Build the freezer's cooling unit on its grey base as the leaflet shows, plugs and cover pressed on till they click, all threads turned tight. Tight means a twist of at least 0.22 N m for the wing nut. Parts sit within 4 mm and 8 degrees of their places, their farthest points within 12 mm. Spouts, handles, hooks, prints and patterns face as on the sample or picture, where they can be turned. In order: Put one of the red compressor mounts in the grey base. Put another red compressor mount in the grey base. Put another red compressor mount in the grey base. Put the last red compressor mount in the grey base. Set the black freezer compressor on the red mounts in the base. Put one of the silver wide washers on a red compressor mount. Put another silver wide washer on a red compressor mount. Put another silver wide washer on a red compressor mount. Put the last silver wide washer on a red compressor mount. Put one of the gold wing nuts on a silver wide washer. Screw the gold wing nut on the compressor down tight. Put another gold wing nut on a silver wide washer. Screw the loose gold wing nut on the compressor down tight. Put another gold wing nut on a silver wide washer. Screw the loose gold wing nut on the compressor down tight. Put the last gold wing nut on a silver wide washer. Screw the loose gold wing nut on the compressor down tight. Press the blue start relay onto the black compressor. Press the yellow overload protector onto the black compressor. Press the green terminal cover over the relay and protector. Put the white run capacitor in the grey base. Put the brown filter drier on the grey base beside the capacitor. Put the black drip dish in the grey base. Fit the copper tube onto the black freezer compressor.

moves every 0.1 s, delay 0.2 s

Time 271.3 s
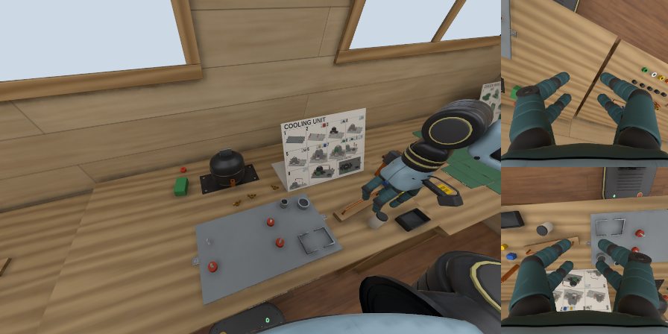C546 R582591310499600500404499473037t519474631i519527631m481525631r481474631e622543247 L385573253497600503425500434042t519529631i519471631m481471631r481529631e390532175

B530535428
B530535428
B528533432
B525529440
B519523453
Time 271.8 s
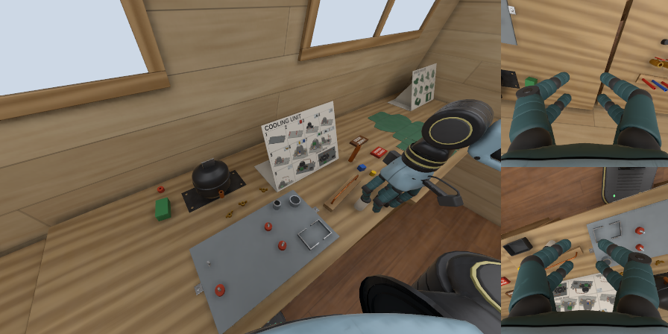C546 R583591310500600500404500473037t519474631i519527631m481525631r481474631e624543247 L385573253498600503425500434042t519529631i519471631m481471631r481529631e394531173

B513516468
B506508484
hold
hold
hold
